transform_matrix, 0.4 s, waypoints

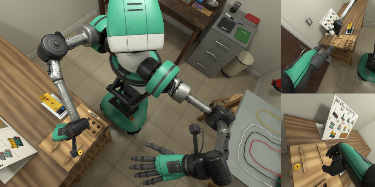R 544 9 984, 0 0 -100, 71 -70 0, 33, tips 15 23 125, 21 70 125, 4 71 125, -12 72 122, -28 74 109. L 342 388 1222, -17 -9 -98, -79 61 8, 49, tips 69 -87 87, 34 -146 93, 6 -157 98, -23 -147 95, -49 -123 82. Base. Camera 439 268 1798, -39 -15 -91, -62 77 14
right matrix: 0.699 0.715 0.000 0.544 0.715 -0.699 -0.001 0.009 -0.001 0.001 -1.000 0.984; gripper: 0.033; thumb: 0.015 0.023 0.125; index: 0.021 0.070 0.125; middle: 0.004 0.071 0.125; ring: -0.012 0.072 0.122; little: -0.028 0.074 0.109
left matrix: -0.589 -0.790 -0.172 0.342 -0.789 0.608 -0.089 0.388 0.174 0.083 -0.981 1.222; gripper: 0.049; thumb: 0.069 -0.087 0.087; index: 0.034 -0.146 0.093; middle: 0.006 -0.157 0.098; ring: -0.023 -0.147 0.095; little: -0.049 -0.123 0.082
base: 0.000 0.000 0.000

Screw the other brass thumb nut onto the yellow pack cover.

right matrix: 0.203 0.979 -0.003 0.554 0.979 -0.203 0.004 0.055 0.003 -0.004 -1.000 0.979; index: 0.022 0.071 0.125
left matrix: -0.589 -0.790 -0.171 0.342 -0.789 0.608 -0.088 0.387 0.173 0.083 -0.981 1.222; thumb: 0.069 -0.088 0.087; middle: 0.005 -0.157 0.098; ring: -0.023 -0.148 0.093; little: -0.048 -0.124 0.083
